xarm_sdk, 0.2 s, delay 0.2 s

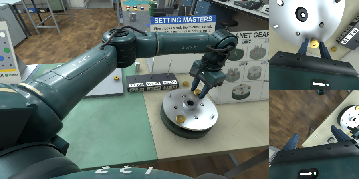R 382 -291 334, 0 0 -100, 0 100 0, 110. L 556 10 78, 2 0 -100, 64 77 1, 38. Base. Head 30 43. Camera 100 42 446, 63 37 -69, 51 -86 0
right.set_servo_cartesian([382.1, -291.2, 334.4, 180.0, 0.0, 180.0])
right.set_gripper_position(850)
left.set_servo_cartesian([556.1, 10.3, 78.5, 179.3, 0.6, 140.0])
left.set_gripper_position(294)
base.move(0.0, 0.0, 0.0)
head.move(30.5, 43.3)

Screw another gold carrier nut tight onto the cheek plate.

left.set_servo_cartesian([556.2, 10.2, 78.6, 179.6, 0.9, 183.3])
base.move(-0.1, 0.1, 0.0)
head.move(30.4, 43.3)
